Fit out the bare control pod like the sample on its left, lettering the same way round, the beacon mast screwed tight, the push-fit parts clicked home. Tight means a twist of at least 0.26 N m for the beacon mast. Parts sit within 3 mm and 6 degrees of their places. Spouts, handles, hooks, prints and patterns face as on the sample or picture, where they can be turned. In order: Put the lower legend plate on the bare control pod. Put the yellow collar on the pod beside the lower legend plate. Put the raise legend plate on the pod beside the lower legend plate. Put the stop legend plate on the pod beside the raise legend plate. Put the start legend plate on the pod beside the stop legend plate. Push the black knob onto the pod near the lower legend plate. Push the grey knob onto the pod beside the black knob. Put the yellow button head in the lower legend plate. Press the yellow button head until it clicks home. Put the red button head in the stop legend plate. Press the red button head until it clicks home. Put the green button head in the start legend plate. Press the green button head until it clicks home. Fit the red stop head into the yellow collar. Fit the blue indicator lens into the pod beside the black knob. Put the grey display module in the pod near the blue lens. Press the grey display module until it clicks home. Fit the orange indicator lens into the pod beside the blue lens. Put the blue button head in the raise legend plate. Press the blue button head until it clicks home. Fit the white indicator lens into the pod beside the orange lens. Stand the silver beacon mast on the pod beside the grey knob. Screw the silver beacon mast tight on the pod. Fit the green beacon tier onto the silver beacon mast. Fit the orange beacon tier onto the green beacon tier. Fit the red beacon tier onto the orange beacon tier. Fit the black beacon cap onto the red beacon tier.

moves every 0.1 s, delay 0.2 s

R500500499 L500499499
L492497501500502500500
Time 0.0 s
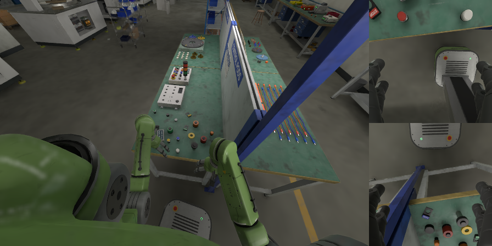C552 R534657296500600500404500529126t518426647i518574647m482574647r482426647e554615225 L457667332500600500596500471126t518574647i518426647m482426647r482574647e458626258 E517552

Re500501500 L481493504500505500500e500492506
L469489508499516501500
L460486510497531502500
L457485510497542503500
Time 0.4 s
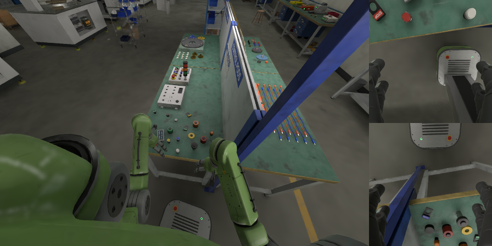C552 R534658297500600500404500529126t518426647i518574647m482574647r482426647e553616225 L452666333500600500594500465126t518574647i518426647m482426647r482574647e458626259 E517552

L459485510497545503500
L462486508497546504500
L462487506498547505500
L462487504499547505500
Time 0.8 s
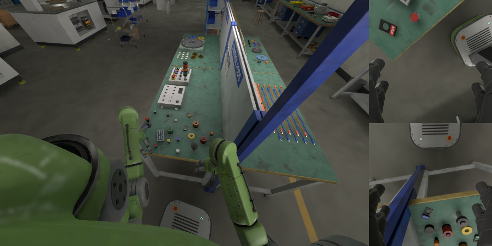C552 R534658296500600500404500529126t518426647i518574647m482574647r482426647e554616225 L435661337496600497559500419126t518574647i518426647m482426647r482574647e456624267 E517552

L462488501499547505500
L461490497500547505500
L461492493501547505500
L461493489502547505500
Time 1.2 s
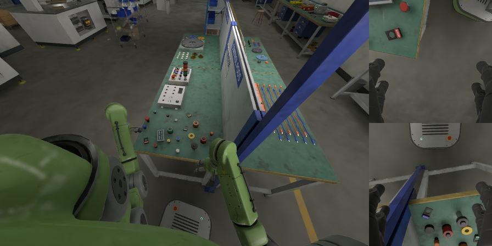C552 R534658296500600500404500529126t518426647i518574647m482574647r482426647e554616225 L418656339488599500495500400126t518574647i518426647m482426647r482574647e452625273 E517552

L462495485503547505500
L464498480503547505500
L466500476503547504500
L467501473503547503500
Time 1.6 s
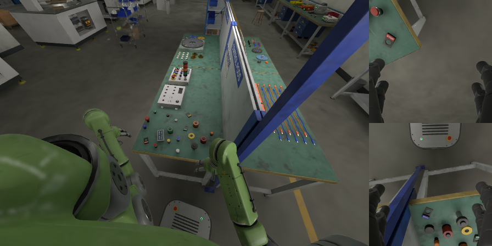C552 R534658296500600500404500529126t518426647i518574647m482574647r482426647e554616225 L402654334486598513434501425126t518574647i518426647m482426647r482574647e449632273 E517552

L469503471504547503500
L472505469504547502500
L473505468505547501500
L472506465504546500500
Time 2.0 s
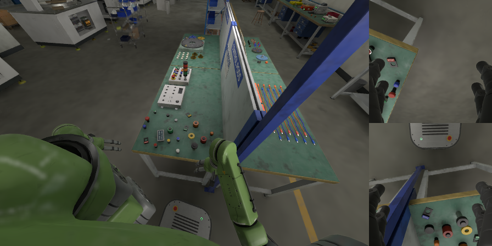C552 R534658296500600500404500529126t518426647i518574647m482574647r482426647e554616225 L389655324496597525402501482126t518574647i518426647m482426647r482574647e444636269 E517552

L470507462504544500500
L473506465503534500500
L478505471502519500500
L487503481500508501500
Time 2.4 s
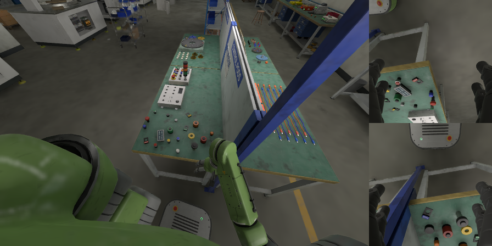C552 R534658296500600500404500529126t518426647i518574647m482574647r482426647e554616225 L378658309515595528410501545126t518574647i518426647m482426647r482574647e437627267 E517552

L495500491
L500499498
hold
hold
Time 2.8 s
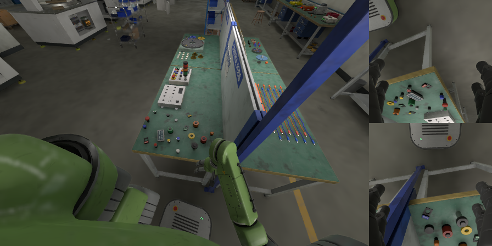C552 R534658296500600500404500529126t518426647i518574647m482574647r482426647e554616225 L373659303518594527416500555126t518574647i518426647m482426647r482574647e433623266 E517552

hold
hold
B500502500
B500505500
B500508500
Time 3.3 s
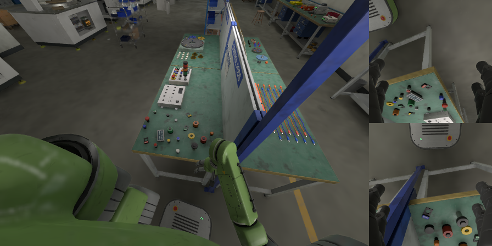C552 R534658296500600500404500529126t518426647i518574647m482574647r482426647e554616225 L373659303518595527416500555126t518574647i518426647m482426647r482574647e432623266 E517552

B500511500
B501515500
B501519500
B501522500
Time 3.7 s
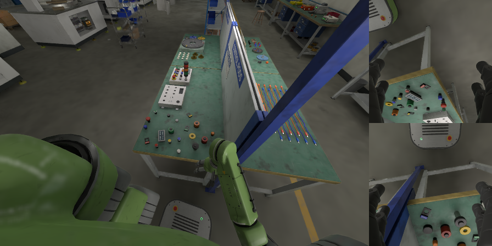C552 R534658297500600500404500529126t518426647i518574647m482574647r482426647e553616225 L372659303517595527416500555126t518574647i518426647m482426647r482574647e432623266 E517552

B500524501
B500527501
B501531501
B501534500
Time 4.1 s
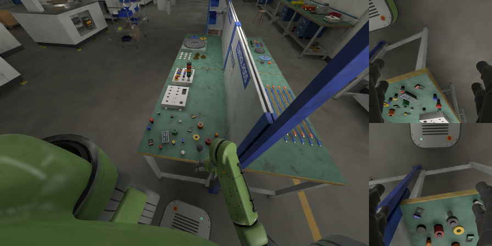C552 R534658296500600500404500529126t518426647i518574647m482574647r482426647e554616225 L373659303517595527416500555126t518574647i518426647m482426647r482574647e432623266 E517552

B501536500
B501539500
B501542501
B501545501
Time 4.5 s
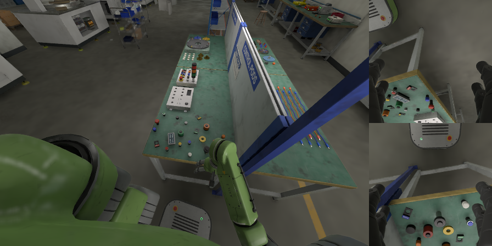C552 R534658297500600500404500529126t518426647i518574647m482574647r482426647e553616225 L373659303517595527416500555126t518574647i518426647m482426647r482574647e432623266 E517552

B501547501
B501549500
B501552500
B501554500
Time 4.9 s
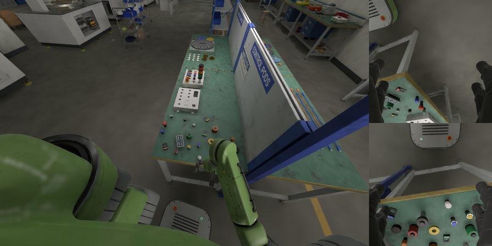C552 R534658296500600500404500529126t518426647i518574647m482574647r482426647e554616225 L373659303517595527416500555126t518574647i518426647m482426647r482574647e432623266 E517552

B501556501
B501558501
B502560501
B502561501
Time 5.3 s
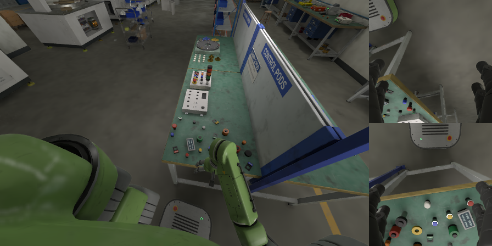C552 R534658296500600500404500529126t518426647i518574647m482574647r482426647e554616225 L373659303517595527416500555126t518574647i518426647m482426647r482574647e432623266 E517552

B502562501
B501563501
B502565500
B502566501
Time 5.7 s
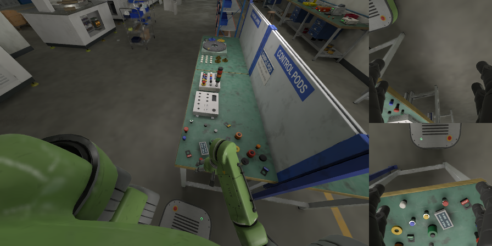C552 R534658296500600500404500529126t518426647i518574647m482574647r482426647e554616225 L373659303518595527416500555126t518574647i518426647m482426647r482574647e432623266 E517552

B502567501
B501567501
B501568500
B501568501
